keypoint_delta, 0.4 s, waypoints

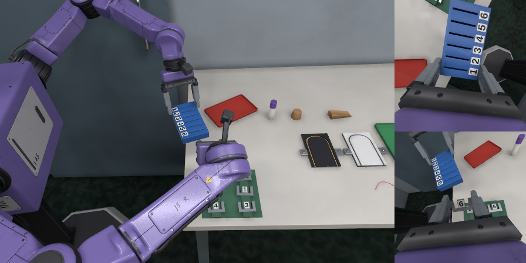R 11 571 491, -14 62 77, 99 10 10, 47. L -71 603 687, 12 91 -39, -95 0 -31, 82. Camera 746, -3 72 69, 100 4 0

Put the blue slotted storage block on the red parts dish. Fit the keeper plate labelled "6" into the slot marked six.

R490515520491428531470423541 L500500500509499503490499497
